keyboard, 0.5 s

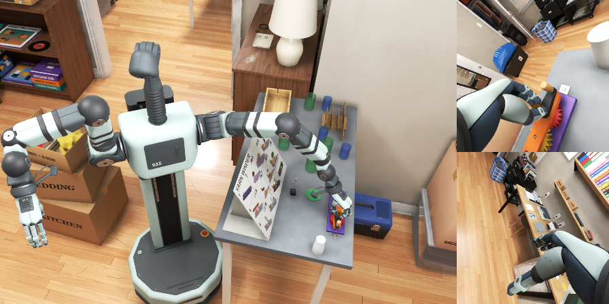R -519 976 657, 0 100 0, 33 0 -94, 81, tips 13 -10 103, 18 89 104, 3 90 105, -11 90 102. L 462 1311 962, 0 100 0, -81 0 59, 12, tips 18 -27 104, 20 -49 104, 4 -55 105, -8 -35 48. Base. Camera 1382, 1 71 71, 100 -1 0

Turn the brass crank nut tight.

L> a2 e42 x12 thumb -2 0 0 middle 1 -1 0 ring 0 -1 -1
